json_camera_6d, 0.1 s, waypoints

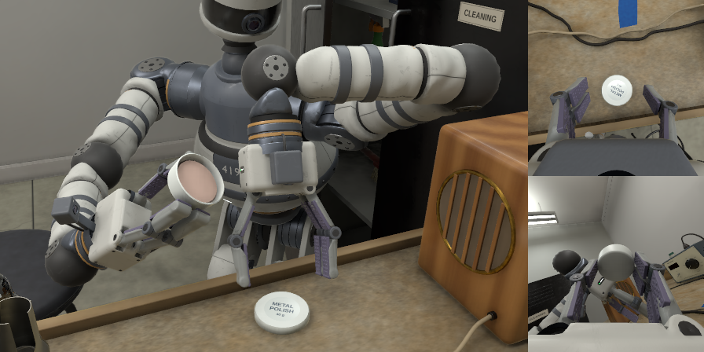R -86 15 571, 73 -43 -53, 5 81 -58, 58. L 25 110 605, 8 100 -4, -97 6 -24, 87. Camera 1378, 0 -89 -45
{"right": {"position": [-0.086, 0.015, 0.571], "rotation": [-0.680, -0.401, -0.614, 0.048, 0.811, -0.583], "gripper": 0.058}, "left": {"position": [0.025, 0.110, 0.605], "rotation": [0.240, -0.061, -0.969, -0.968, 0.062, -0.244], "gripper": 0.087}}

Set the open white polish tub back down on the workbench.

{"right": {"position": [-0.086, 0.015, 0.572], "rotation": [-0.679, -0.403, -0.614, 0.035, 0.817, -0.576], "gripper": 0.048}, "left": {"position": [0.024, 0.044, 0.587], "rotation": [0.335, 0.073, -0.939, -0.934, -0.106, -0.342], "gripper": 0.087}}
